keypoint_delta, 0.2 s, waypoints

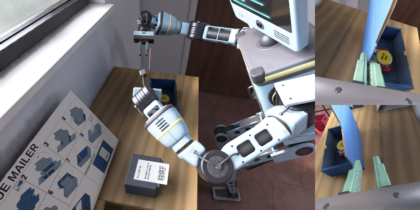R -55 538 953, -1 54 -84, -100 0 1, 22. L -14 565 670, 5 54 84, 100 1 -6, 4. Base. Camera 719, 3 70 72, 100 -4 0

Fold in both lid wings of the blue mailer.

R501500500499500500499500500 L500500500496499501505499500 B500500500
